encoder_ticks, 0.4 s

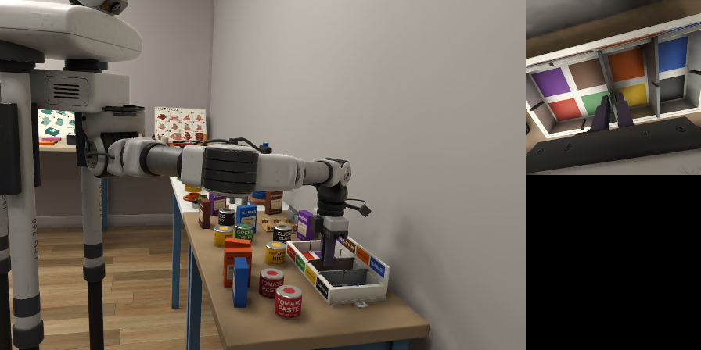R joints 41 94 -97 101 -87 83 -140, 748 75 42, 0 0 -100, 33 -95 0, 13. Torso joints 607. Base. Camera 621 -958 452, -4 98 -20, 100 6 6
2520,3117,949,3193,1055,2991,452,13,607,0,0,2048

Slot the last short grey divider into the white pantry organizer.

2509,3165,998,3194,1110,3030,576,26,607,0,0,2048
